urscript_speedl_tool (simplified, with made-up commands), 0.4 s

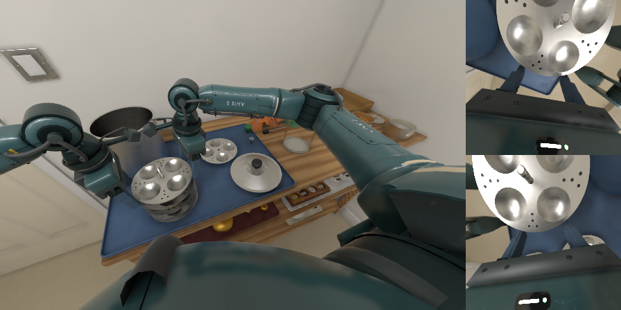R -130 353 311, -12 99 -10, -58 1 81, 71. L -263 349 216, 9 99 5, 58 -2 -81, 70. Base. Camera 475, 0 70 71, 100 0 0

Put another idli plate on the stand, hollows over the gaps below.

right: speedl(in_tool([-0.025, 0.001, -0.021, 0.00, 0.00, 0.00]), a=5)
right: rq_move(92)
left: speedl(in_tool([-0.027, 0.002, -0.020, 0.00, 0.00, 0.00]), a=5)
left: rq_move(93)
set_base([0.000, 0.000, 0.000])
